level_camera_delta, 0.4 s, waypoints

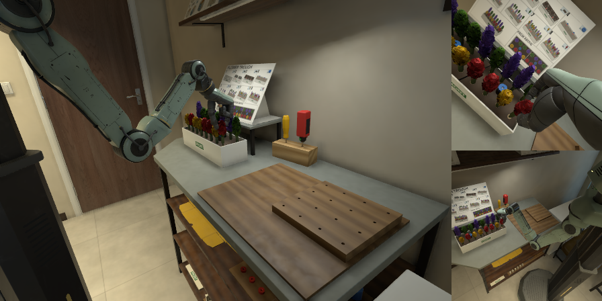R -39 258 1006, 0 100 -1, 75 0 66, 20, tips 20 30 149, 20 84 149, 8 54 75, -13 51 68. Base. Camera 446, -3 35 93, 100 8 0

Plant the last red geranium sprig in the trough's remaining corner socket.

R500513499500500500485t501512498i502489498m500500500r500499500 B500500500
